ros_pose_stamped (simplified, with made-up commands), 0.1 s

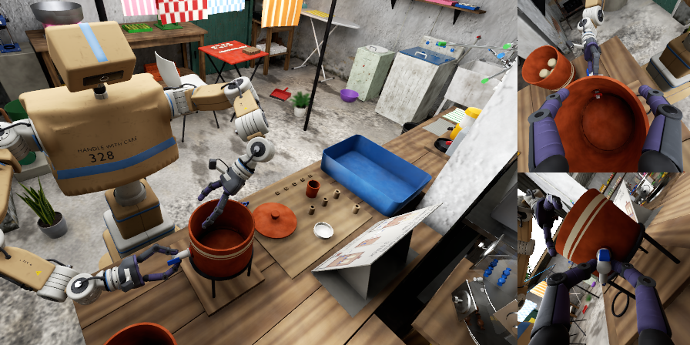R 507 -5 180, 23 97 7, 54 -7 -84, 14, tips 0 -15 145, 0 15 146. L 490 104 305, -13 -69 -71, -91 37 -20, 107, tips 0 62 146, 0 -62 147. Base. Camera 970 -132 907, -57 50 -65, 60 79 9
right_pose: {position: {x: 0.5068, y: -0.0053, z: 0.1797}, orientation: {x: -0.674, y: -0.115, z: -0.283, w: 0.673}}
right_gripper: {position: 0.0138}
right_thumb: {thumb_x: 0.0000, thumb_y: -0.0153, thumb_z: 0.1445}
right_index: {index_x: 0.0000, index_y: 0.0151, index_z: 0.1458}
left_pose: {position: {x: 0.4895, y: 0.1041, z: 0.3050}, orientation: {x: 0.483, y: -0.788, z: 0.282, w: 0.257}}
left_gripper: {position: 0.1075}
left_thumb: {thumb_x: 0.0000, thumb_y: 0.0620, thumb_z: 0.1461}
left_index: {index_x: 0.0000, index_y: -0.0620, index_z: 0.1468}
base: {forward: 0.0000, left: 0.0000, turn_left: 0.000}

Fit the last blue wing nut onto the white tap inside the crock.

right_pose: {position: {x: 0.5065, y: -0.0046, z: 0.1799}, orientation: {x: -0.674, y: -0.115, z: -0.283, w: 0.673}}
right_gripper: {position: 0.0000}
right_thumb: {thumb_x: 0.0000, thumb_y: 0.0113, thumb_z: 0.1299}
right_index: {index_x: 0.0000, index_y: -0.0229, index_z: 0.1237}
left_pose: {position: {x: 0.4482, y: 0.1392, z: 0.3009}, orientation: {x: 0.358, y: -0.853, z: 0.322, w: 0.201}}
left_gripper: {position: 0.0923}
left_thumb: {thumb_x: 0.0000, thumb_y: 0.0560, thumb_z: 0.1461}
left_index: {index_x: 0.0000, index_y: -0.0510, index_z: 0.1468}
base: {forward: -0.0001, left: 0.0000, turn_left: 0.000}
